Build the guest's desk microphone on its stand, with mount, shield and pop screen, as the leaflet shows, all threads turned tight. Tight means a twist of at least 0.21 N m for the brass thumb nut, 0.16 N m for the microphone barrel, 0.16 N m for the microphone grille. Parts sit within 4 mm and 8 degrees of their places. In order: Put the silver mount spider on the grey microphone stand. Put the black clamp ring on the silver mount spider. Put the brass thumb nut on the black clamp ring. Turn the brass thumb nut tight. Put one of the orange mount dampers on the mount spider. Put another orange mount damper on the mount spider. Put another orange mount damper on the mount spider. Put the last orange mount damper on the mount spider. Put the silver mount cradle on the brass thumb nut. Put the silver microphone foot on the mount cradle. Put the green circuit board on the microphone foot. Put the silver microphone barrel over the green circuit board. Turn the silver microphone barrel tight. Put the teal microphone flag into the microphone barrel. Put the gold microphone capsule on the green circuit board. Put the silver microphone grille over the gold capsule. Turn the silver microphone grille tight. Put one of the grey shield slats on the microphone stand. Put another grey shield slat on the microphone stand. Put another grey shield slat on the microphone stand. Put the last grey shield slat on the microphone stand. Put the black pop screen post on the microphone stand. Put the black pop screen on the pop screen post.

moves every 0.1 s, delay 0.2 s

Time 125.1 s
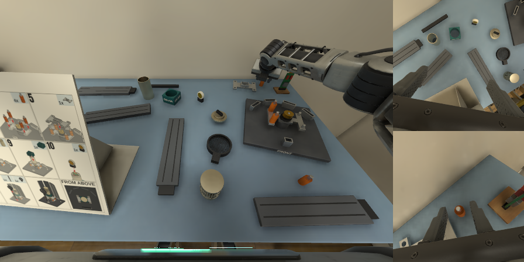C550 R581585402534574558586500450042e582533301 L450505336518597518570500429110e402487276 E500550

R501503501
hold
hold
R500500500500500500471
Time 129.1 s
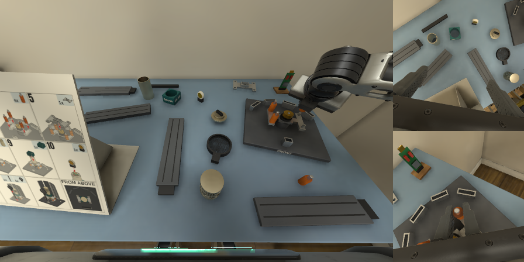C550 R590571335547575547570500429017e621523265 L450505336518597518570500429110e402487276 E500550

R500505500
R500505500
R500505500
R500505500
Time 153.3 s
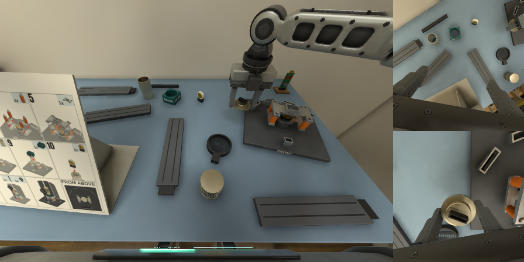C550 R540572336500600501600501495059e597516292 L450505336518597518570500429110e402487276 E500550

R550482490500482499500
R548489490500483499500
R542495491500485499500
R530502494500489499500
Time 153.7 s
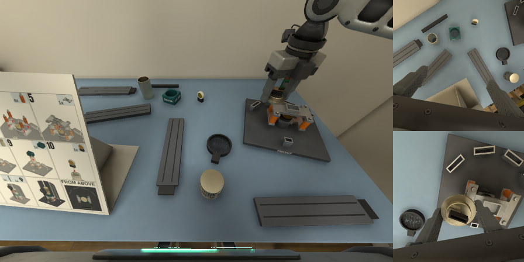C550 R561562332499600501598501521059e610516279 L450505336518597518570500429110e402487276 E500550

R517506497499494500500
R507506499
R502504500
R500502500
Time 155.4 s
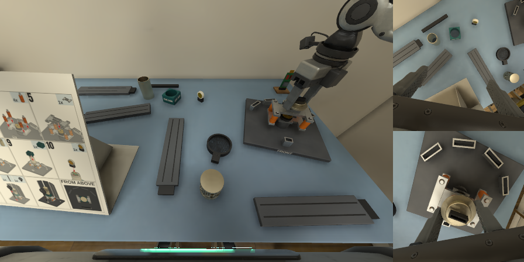C550 R575566329499600501594500535059e617519271 L450504336518597518570500429110e402487276 E500550

R500505500
R500504500
R500503500
hold
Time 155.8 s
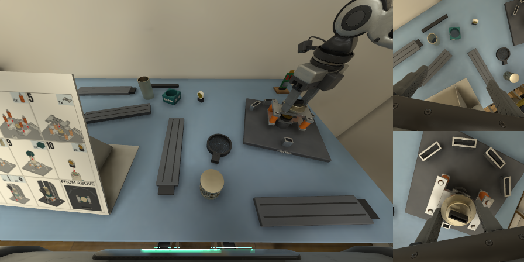C550 R575569329499600501594500535059e617520271 L450504336518597518570500429110e402487276 E500550

hold
R500500500
hold
hold
hold
R500500500500500500515
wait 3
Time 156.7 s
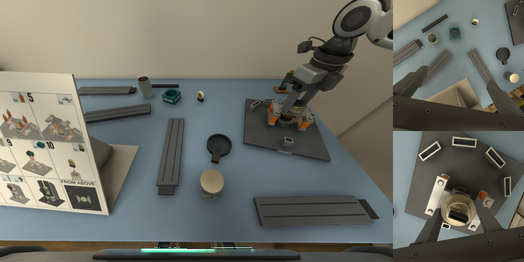C550 R575569329500600501594500535064e617520271 L450504336518597518570500429110e402487276 E500550

R500499500
R500496500
R501490502501501500500
R503482507504503500500
R507477515507506500482
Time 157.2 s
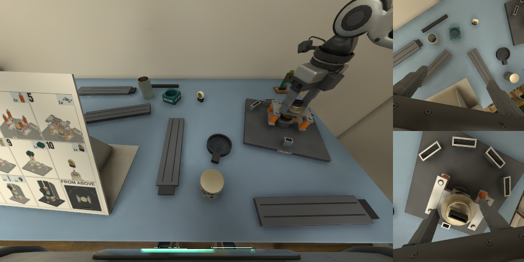C550 R575568329500600501594500535074e617520271 L450504336518597518570500429110e402487276 E500550

R512479527511509500500
R517486538513510500500
R521495545513510500500
R523501549512509501500e494501509
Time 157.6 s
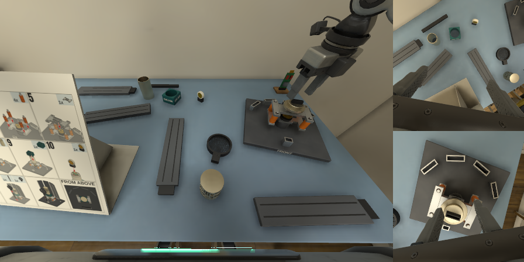C550 R578559336500599511596497527056e617518271 L450504336518597518570500429110e402487276 E500550

R524504551512508501500e492500511
R524506551512508501500
R523507551512508502500
R523508550513508503500
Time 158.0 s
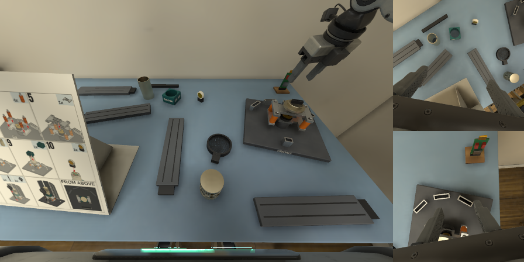C550 R587559357501596529599495513056e614518275 L450504336518597519570500429110e402487276 E500550

R522508547513508503500
R519507540512508502500
R513506529509506502500
R508504518506503501500
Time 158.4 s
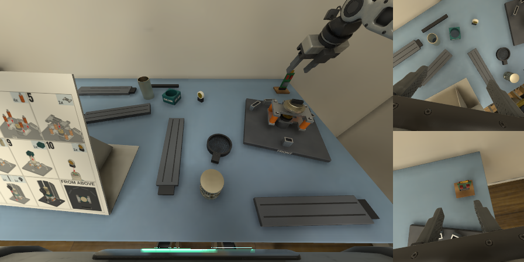C550 R597562378502589545600498500056e608521283 L450504336518597519570500429110e402487276 E500550

R504501508
hold
hold
R500505501
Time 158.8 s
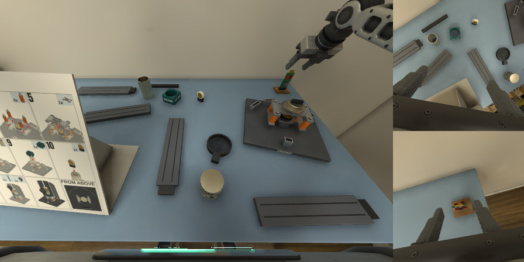C550 R601563387503585553600500494056e605523286 L450504336518597518570500429110e402487276 E500550

R500510503500499500500
R500516505500498500500
R500520507500498500500e495507504
R501520506500498500500e495504504
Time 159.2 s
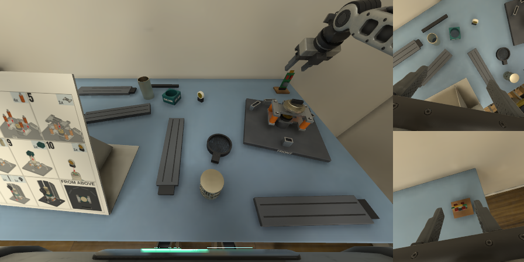C550 R601565387503585553600500494056e605524287 L450504336518597518570500429110e402487276 E500550

R500516505e496506503
R500510503e497507504
R500506502e498503501
hold
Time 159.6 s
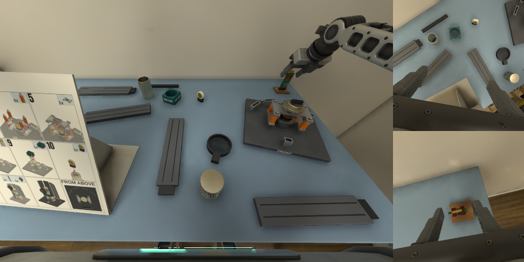C550 R602573390502585553600500497056e603527289 L450505336518597518570500429110e402487276 E500550

hold
hold
R500500500500500500471
hold
hold
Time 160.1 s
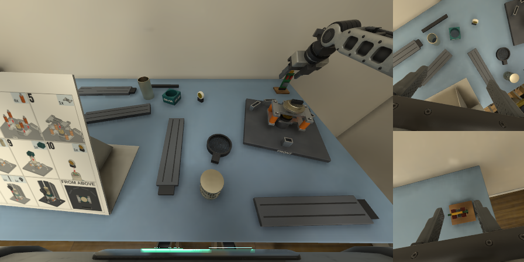C550 R602575390502585553600500497056e602528289 L450505336518597518570500429110e402487276 E500550

hold
hold
R500500500500500500495
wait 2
R500496500
R500491500
R499484499
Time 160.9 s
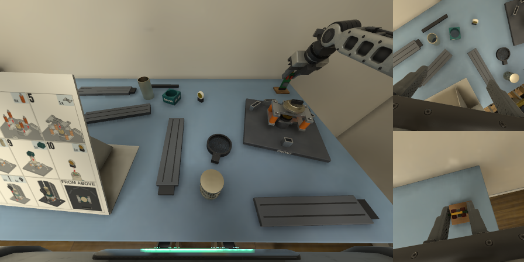C550 R602575390502585553600500497031e602528289 L450505336518597518570500429110e402487276 E500550

R498478496
R494475487498502500500
R490476477497503499500
R484479466496504498500
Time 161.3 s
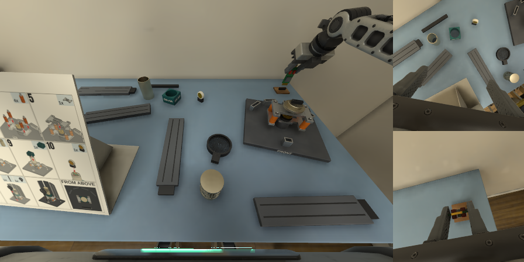C550 R601567389502585553600500497031e603526288 L450505336518597518570500429110e402487276 E500550

R480480459495505497500e517484479
R478481455494505497500e514485481
R477481454494505497500e511487483
R477481453494505497500
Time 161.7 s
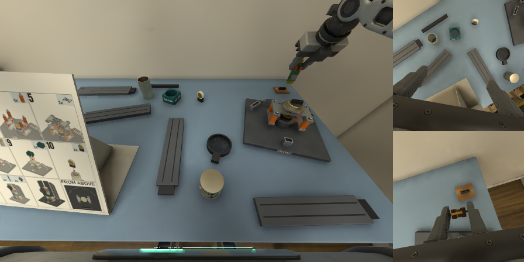C550 R593557374508588547599496490031e610519281 L450504336518597518570500429110e402487276 E500550

R477481453494506497500
R477481454494506497500
R478481455494505497500
R479483458494505497500
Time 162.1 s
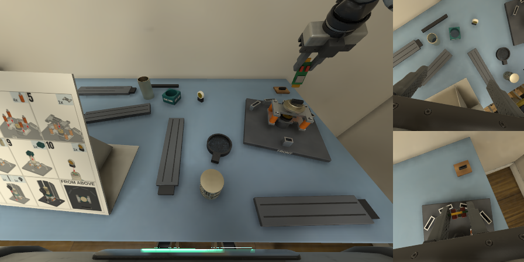C550 R583549353516590540598490483031e614514274 L450504336518597518570500429110e402487276 E500550

R482487463495505497500e498487497
R487495474497503498500
R493502486498502499500
R497505494
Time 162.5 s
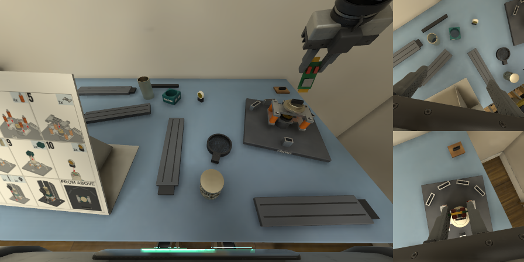C550 R575542336523592533596484477031e615510271 L450504336518597518570500429110e402487276 E500550

R498504499
R499503500
R500501500
hold
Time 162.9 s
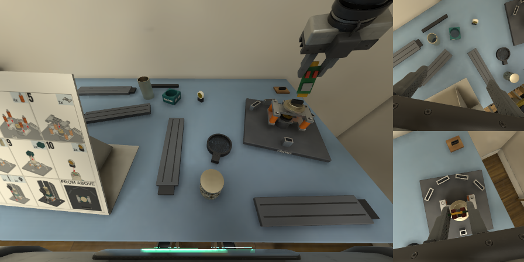C550 R574544334524592531596484475031e614510271 L450504336518597518570500429110e402487276 E500550

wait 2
R500502500
R500505500
R500506500
R500505500
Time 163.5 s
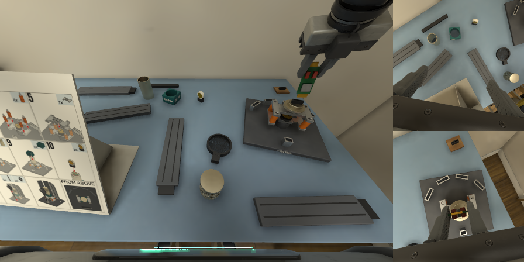C550 R574545334524592531596484476031e615510271 L450504336518597518570500429110e402487276 E500550

R500503500
hold
R500501501
R500501502
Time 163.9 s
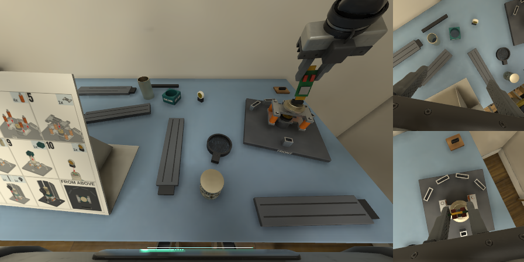C550 R574547334524592531596484476031e615511271 L450504336518597518570500429110e402487276 E500550

R498501502
R497501501502500500500
R497501499504500500500
R498500497506500500500
